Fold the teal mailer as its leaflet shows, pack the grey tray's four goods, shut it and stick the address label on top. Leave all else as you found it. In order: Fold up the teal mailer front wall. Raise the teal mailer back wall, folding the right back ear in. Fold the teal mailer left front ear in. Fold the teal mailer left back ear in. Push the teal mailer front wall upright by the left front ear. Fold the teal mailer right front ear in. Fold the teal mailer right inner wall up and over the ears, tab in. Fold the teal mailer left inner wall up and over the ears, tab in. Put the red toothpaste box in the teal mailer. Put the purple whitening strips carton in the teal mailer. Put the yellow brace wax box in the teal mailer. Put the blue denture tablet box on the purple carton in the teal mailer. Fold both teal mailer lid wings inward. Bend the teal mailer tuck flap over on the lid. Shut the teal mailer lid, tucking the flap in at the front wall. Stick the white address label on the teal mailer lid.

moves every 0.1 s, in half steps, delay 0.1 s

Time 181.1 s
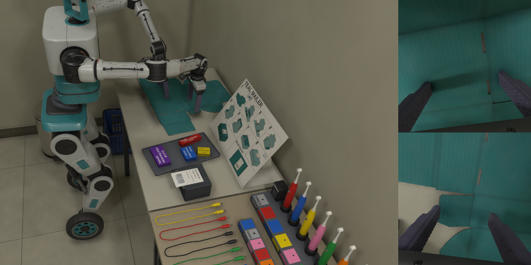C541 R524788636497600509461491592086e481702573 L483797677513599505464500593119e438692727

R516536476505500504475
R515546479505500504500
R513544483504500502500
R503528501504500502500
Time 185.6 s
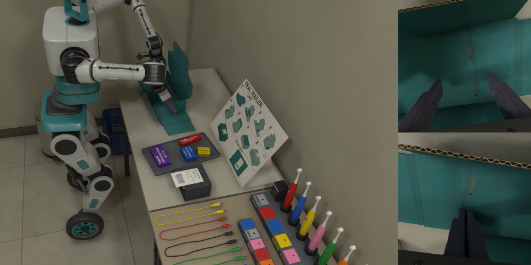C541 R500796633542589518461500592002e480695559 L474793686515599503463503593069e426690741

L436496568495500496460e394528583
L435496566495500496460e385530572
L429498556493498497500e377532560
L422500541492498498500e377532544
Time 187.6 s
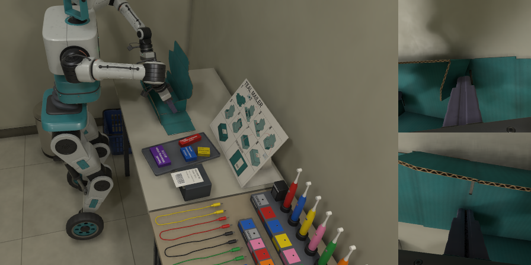C541 R501796633541589517461500592002e481695559 L466790677513591461463541583000e410704753

L488516444
L487510456
L491506475
L503506498500500500500
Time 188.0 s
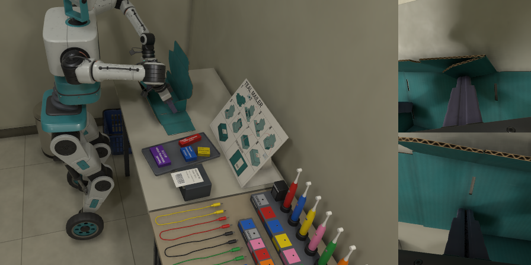C541 R501796633541589517461500592002e480695559 L464792666509590458461542582000e416704750

L529502531504500488500
L554498563508500471500
L560494581509500466500
L553494585509500469500
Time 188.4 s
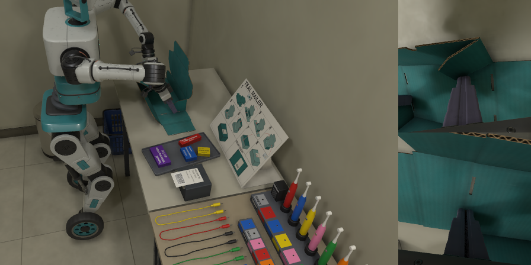C541 R501796633541589517461500592002e480695559 L471792675521590461467544583000e409704754

L525494590500500481500e431496529
L494496596491500496500
L479498598487502501500
L477500595486502504500
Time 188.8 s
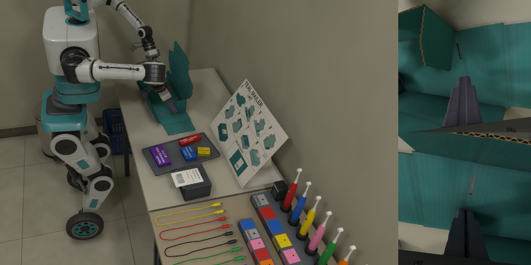C541 R501796633541589517461500592002e480695559 L473790695531586459472549582000e392704760

L492500590484502505500
L514500583484502505500
L547502565485502507500
L576502542487502506500
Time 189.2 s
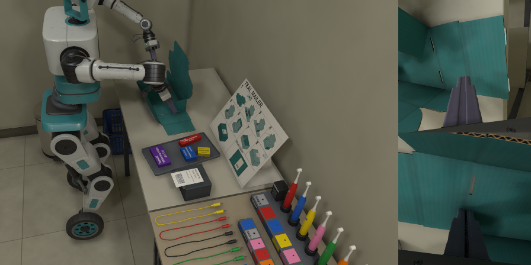C541 R501796633541589517461500592002e480695559 L473789714528581449471558576000e388707760

L584502514489500505500e583512479
L577502487490500504500
L561502457
L535504438502500499500
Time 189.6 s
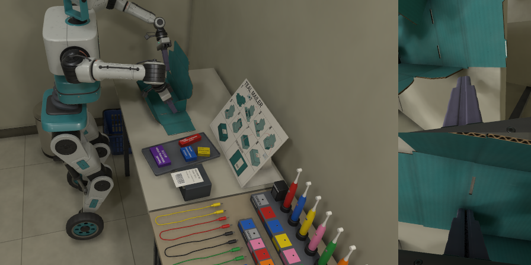C541 R501796633541589517461500592002e480695559 L489789715525577442470563571000e404710755

L495508454507498489500
L458514479512498481500
L449514482518498477500
L458508467523498476500e447474517
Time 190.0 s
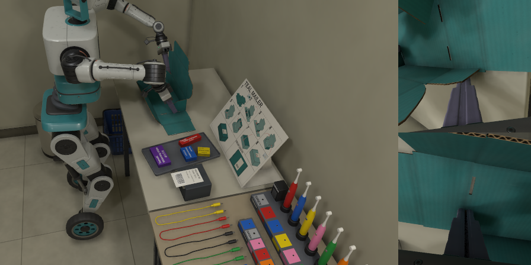C541 R501796633541589517461500592002e480695559 L486790706533578447476561575000e395708759

L471504457522498482500e476470508
L482504457519498486500
L487506456519498488500
Re501516506 L492508449519496488500e517514497
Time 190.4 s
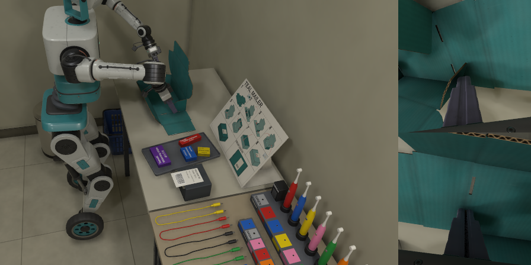C541 R501796633541589517461500592002e481695559 L479790697546580461483551584000e393703760

L500508443517496489500e525530494
L517508444514496492500e547530485
L534506446511494495500
L547504454508496497500
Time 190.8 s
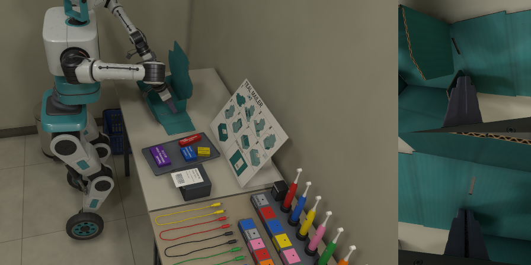C541 R501796633541589517461500592002e480695560 L480791685553580472483542589000e403709756

L554502469
L553498479
L547494485
L531496493
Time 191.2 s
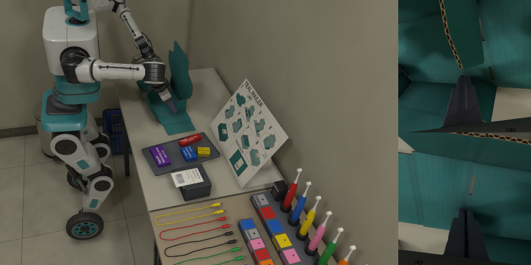C541 R501796633541589517461500592002e480695560 L490791678554581475483540590000e413710751

L512498500501502502510
L486484508507510507508
L462466514516520514513
Re502516503 L451456516519526516500e488436507
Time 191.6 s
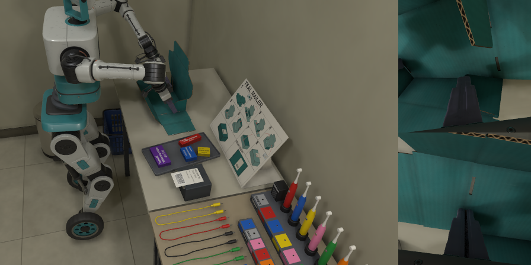C541 R501796633541589517461500592002e480695560 L489787678550583476486535592010e413705751

L450458515519528516500
L467474511512518511500
L489494505504506507500
hold
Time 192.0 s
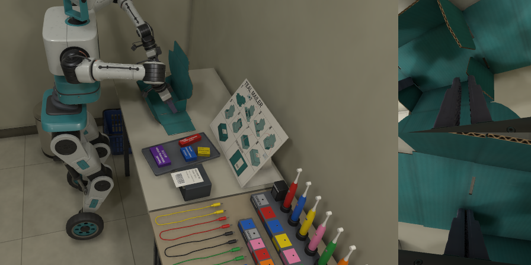C541 R501796633541589517461500592002e480695559 L480779681539590478498524597013e411697752

hold
hold
hold
hold
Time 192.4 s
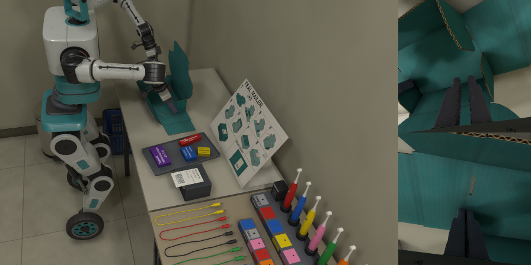C541 R501796633541589517461500592002e480695559 L480779680538590479498524597013e412697752

hold
L507504503
L509506504
hold
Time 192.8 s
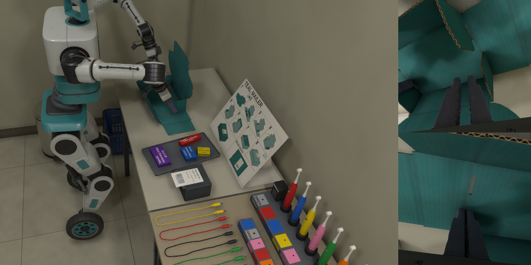C541 R501796633541589517461500592002e480695559 L481780681538590479498524597013e412697752

hold
hold
L484486505509512506506
L466470509516524514514
L466472509517530513500
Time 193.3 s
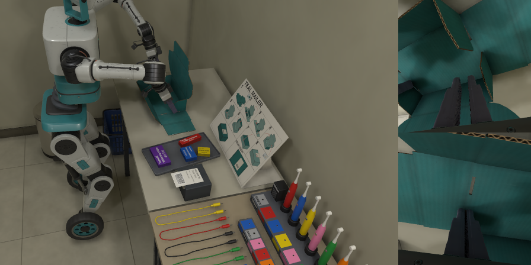C541 R501796633541589517461500592002e480695559 L478777681534592480504520598013e411694752

L474484504515534509523
L477490500511536507500
L478492499510536505515
L479494497510534505500e504484495
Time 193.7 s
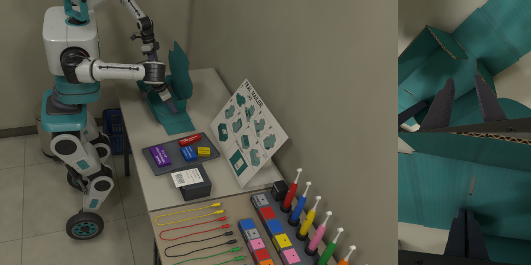C541 R501796633541589517461500592002e480695559 L471773682524596483528510595044e411691751

L481496496510534505508e507484493
L483496496510536505500e509488492
L485498498510536505508
L487500498510536505500
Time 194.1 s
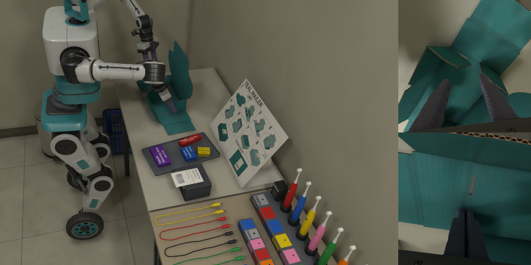C541 R501796633541589517461500592002e480695559 L466771681517597485552504585060e413688750

L487502498510536505505
L486504497508536505500
L485508498508536505500
L483514496507536503500
